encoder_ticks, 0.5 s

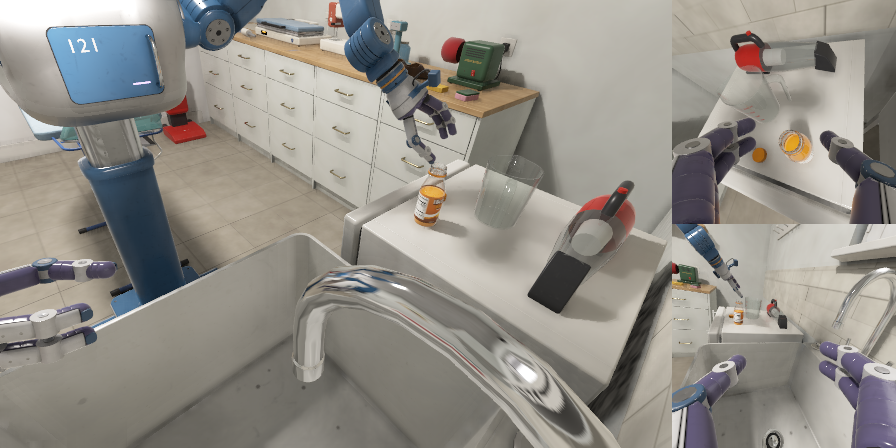R joints 126 30 97 77 -69 -78, 608 -172 213, 39 91 -13, 90 -35 25, 80, tips 0 -50 146, 12 47 147, -12 47 147. L joints 158 49 118 53 45 -11, 582 467 204, 60 40 -69, 23 -92 -33, 70, tips 0 49 146, 12 -39 147, -12 -39 147. Torso joints 766. Camera 915 -158 469, -57 58 -59, 68 73 6
3479,2394,3148,2926,1265,1161,80,0,-50,146,12,47,147,-12,47,147,3841,2602,3396,2651,2560,1926,70,0,49,146,12,-39,147,-12,-39,147,766

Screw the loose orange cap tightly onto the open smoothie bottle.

3386,2164,3088,3058,1211,1190,70,0,-47,146,12,45,147,-12,45,147,3724,2657,3175,2306,2174,2377,54,0,37,146,12,-36,147,-12,-35,147,766
